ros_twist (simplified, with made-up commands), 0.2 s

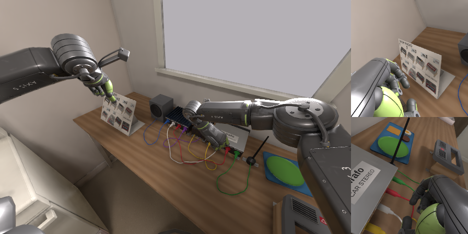R 499 -100 820, 18 -13 -98, -41 -91 4, 11, tips 18 28 105, 18 65 108, 7 43 74, -10 40 66, -21 39 59. L 463 340 1036, 18 -4 -98, -72 -68 -10, 10, tips 17 -29 106, 18 -65 108, 6 -43 74, -10 -40 66, -21 -39 60. Base. Head 11 38. Camera 106 19 1268, 77 15 -62, 19 -98 0

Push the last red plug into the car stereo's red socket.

right_twist: {linear: {x: 0.003, y: 0.151, z: 0.051}, angular: {x: 0.00, y: 0.00, z: 0.00}}
right_gripper: {position: 0.010}
right_thumb: {thumb_x: 0.000, thumb_y: 0.000, thumb_z: 0.000}
right_index: {index_x: 0.000, index_y: 0.000, index_z: 0.000}
right_middle: {middle_x: 0.000, middle_y: 0.000, middle_z: 0.005}
right_ring: {ring_x: 0.000, ring_y: 0.000, ring_z: 0.000}
right_little: {little_x: 0.000, little_y: 0.000, little_z: 0.000}
left_twist: {linear: {x: 0.000, y: 0.002, z: -0.001}, angular: {x: 0.00, y: 0.00, z: 0.00}}
left_gripper: {position: 0.010}
left_thumb: {thumb_x: 0.000, thumb_y: 0.000, thumb_z: 0.000}
left_index: {index_x: 0.000, index_y: 0.000, index_z: 0.000}
left_middle: {middle_x: 0.000, middle_y: 0.000, middle_z: 0.000}
left_ring: {ring_x: 0.000, ring_y: 0.000, ring_z: 0.000}
left_little: {little_x: 0.000, little_y: 0.000, little_z: 0.000}
cmd_vel: {linear: {x: 0.000, y: 0.000}, angular: {z: 0.00}}
head: {pan: 0.00, tilt: 0.00}
